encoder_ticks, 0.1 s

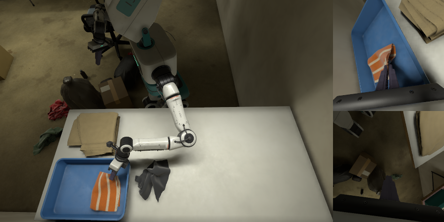R joints 100 56 -70 137 90 -101 -40, 383 -201 1020, 42 0 -91, 78 50 36, 0. L joints -3 69 9 111 -134 72 154, 504 528 883, 59 25 -77, -50 -63 -59, 5. Torso joints 308. Base. Camera 232 785 1869, -14 -46 -88, -92 38 -5
3189,2684,1246,3612,3071,899,1592,0,2019,2830,2146,3312,527,2866,3798,5,308,0,0,2048

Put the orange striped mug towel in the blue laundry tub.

3189,2684,1246,3612,3071,899,1592,0,1989,2810,2156,3336,492,2861,3821,0,308,0,0,2048
